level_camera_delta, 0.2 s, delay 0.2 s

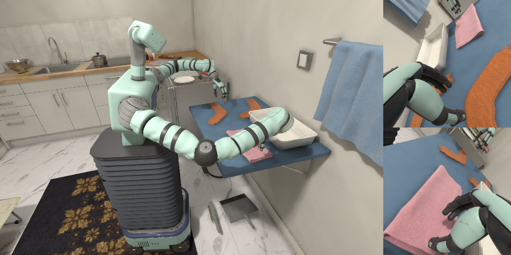R 261 526 684, 1 100 0, -13 0 99, 42, tips 12 12 104, 18 67 105, 3 67 105. L 145 474 1133, 3 100 -2, -69 3 72, 42, tips 13 -12 105, 18 -67 105, 3 -67 105. Base. Camera 1436, -3 52 85, 100 7 0

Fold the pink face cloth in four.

R499505499500500500499t500500500i500500501m500501500 L498500505500502500501t500500500i500500500m500500500 B500500500
